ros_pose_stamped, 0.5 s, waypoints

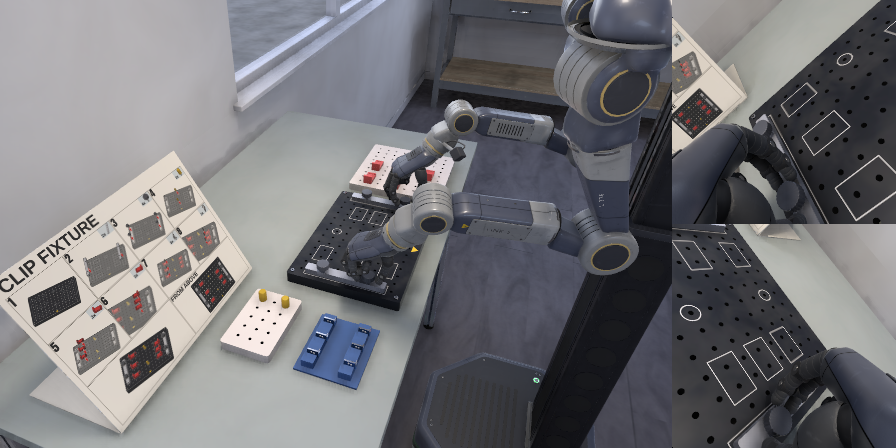R 386 -65 35, -1 -1 -100, 91 41 -2, 29, tips 15 25 124, 24 69 125, 6 69 125, -10 41 62, -21 39 56. L 388 237 34, -1 0 -100, -100 9 1, 29, tips 15 -25 124, 24 -69 125, 6 -68 125, -10 -41 63, -21 -40 56. Base. Camera 196 962 709, 28 -76 -59, -94 -35 1
right_pose: {position: {x: 0.3860, y: -0.0655, z: 0.0347}, orientation: {x: -0.545, y: -0.838, z: 0.007, w: 0.004}}
right_gripper: {position: 0.0288}
right_thumb: {thumb_x: 0.0146, thumb_y: 0.0250, thumb_z: 0.1242}
right_index: {index_x: 0.0240, index_y: 0.0688, index_z: 0.1253}
right_middle: {middle_x: 0.0061, middle_y: 0.0688, middle_z: 0.1253}
right_ring: {ring_x: -0.0102, ring_y: 0.0406, ring_z: 0.0622}
right_little: {little_x: -0.0214, little_y: 0.0388, little_z: 0.0562}
left_pose: {position: {x: 0.3877, y: 0.2371, z: 0.0338}, orientation: {x: 0.675, y: -0.738, z: -0.002, w: 0.005}}
left_gripper: {position: 0.0288}
left_thumb: {thumb_x: 0.0150, thumb_y: -0.0249, thumb_z: 0.1243}
left_index: {index_x: 0.0237, index_y: -0.0689, index_z: 0.1254}
left_middle: {middle_x: 0.0062, middle_y: -0.0684, middle_z: 0.1250}
left_ring: {ring_x: -0.0098, ring_y: -0.0405, ring_z: 0.0629}
left_little: {little_x: -0.0214, little_y: -0.0396, little_z: 0.0562}
base: {forward: 0.0000, left: 0.0000, turn_left: 0.000}

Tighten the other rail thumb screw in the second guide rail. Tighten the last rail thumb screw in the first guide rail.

right_pose: {position: {x: 0.3881, y: -0.0649, z: 0.0353}, orientation: {x: -0.145, y: -0.989, z: 0.003, w: 0.002}}
right_gripper: {position: 0.0286}
right_thumb: {thumb_x: 0.0148, thumb_y: 0.0249, thumb_z: 0.1242}
right_index: {index_x: 0.0240, index_y: 0.0682, index_z: 0.1253}
right_middle: {middle_x: 0.0061, middle_y: 0.0686, middle_z: 0.1253}
right_ring: {ring_x: -0.0102, ring_y: 0.0406, ring_z: 0.0659}
right_little: {little_x: -0.0215, little_y: 0.0395, little_z: 0.0590}
left_pose: {position: {x: 0.3879, y: 0.2353, z: 0.0336}, orientation: {x: 0.920, y: -0.391, z: -0.001, w: 0.002}}
left_gripper: {position: 0.0291}
left_thumb: {thumb_x: 0.0147, thumb_y: -0.0246, thumb_z: 0.1243}
left_index: {index_x: 0.0237, index_y: -0.0691, index_z: 0.1254}
left_middle: {middle_x: 0.0061, middle_y: -0.0678, middle_z: 0.1251}
left_ring: {ring_x: -0.0099, ring_y: -0.0402, ring_z: 0.0652}
left_little: {little_x: -0.0215, little_y: -0.0392, little_z: 0.0591}
